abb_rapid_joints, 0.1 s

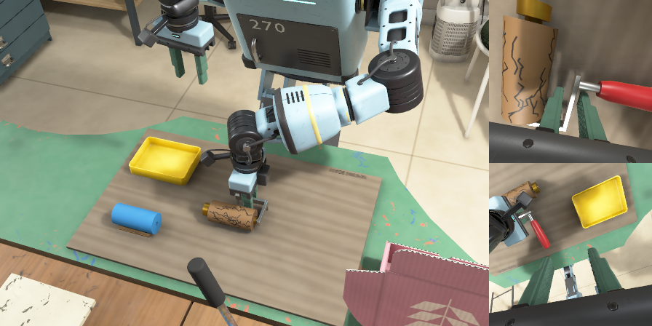R joints 150 25 -105 96 -57 89 76, 459 -95 299, 0 1 -100, -16 -99 -1, 46. L joints 114 15 -104 81 93 -76 157, 535 47 32, -1 -1 -100, -100 -3 1, 20. Torso joints 432. Base. Camera 1274 377 991, -63 -29 -72, -35 93 -7
T_ROB_R: MoveAbsJ [150.5,25.3,-104.8,96.1,-56.8,88.6,75.6], vmax, fine, tool0;
T_ROB_R: g_MoveTo 46.2;
T_ROB_L: MoveAbsJ [114.3,14.7,-104.0,80.6,93.3,-76.2,157.0], vmax, fine, tool0;
T_ROB_L: g_MoveTo 20.0;
Set_torso [431.7];
Set_base [0.0,0.0,0.0];

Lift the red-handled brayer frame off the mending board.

T_ROB_L: g_MoveTo 0.0;
Set_base [0.0,-0.2,0.0];
